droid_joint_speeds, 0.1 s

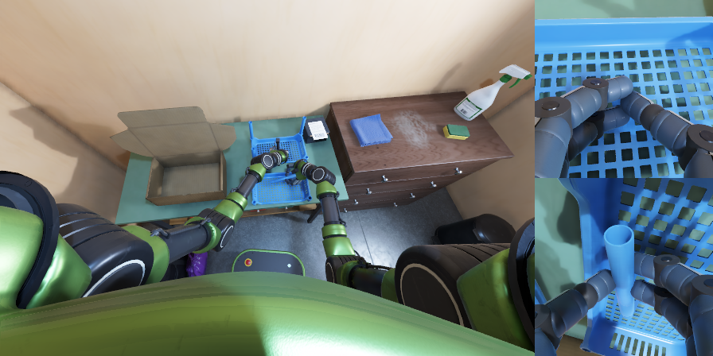R joints -5 -2 87 47 -42 145, 525 -67 793, 9 42 -90, -89 -36 -26, 8, tips 0 -14 144, 12 12 147, -12 12 147. L joints -21 14 63 48 -29 62, 673 -10 805, 75 3 -66, 3 -100 0, 0, tips 0 6 144, 12 -2 146, -12 -2 143. Torso joints 677. Base. Camera 92 4 1661, 44 3 -90, 7 -100 0

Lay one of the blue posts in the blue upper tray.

[-0.01, 0.02, -0.06, 0.02, 0.03, -0.03, 1.00, 0.000, -0.062, 0.021, 0.000, 0.060, 0.020, 0.000, 0.060, 0.020, 0.00, 0.00, 0.00, 0.00, 0.00, 0.00, 1.00, 0.000, 0.000, 0.000, 0.000, 0.000, 0.000, 0.000, 0.000, 0.000, 0.000, 0.000, 0.000, 0.00]
